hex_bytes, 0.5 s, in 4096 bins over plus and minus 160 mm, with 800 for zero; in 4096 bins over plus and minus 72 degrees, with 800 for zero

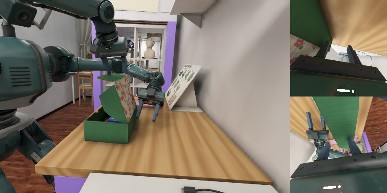R -103 47 613, 15 85 51, -99 11 10, 55. L 15 224 604, -23 64 -73, 97 7 -25, 56. Base. Camera 285, 1 23 97, 100 -5 0

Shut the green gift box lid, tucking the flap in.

9339D69ED7D57E28197F17FE7F08058008008007CE800800800
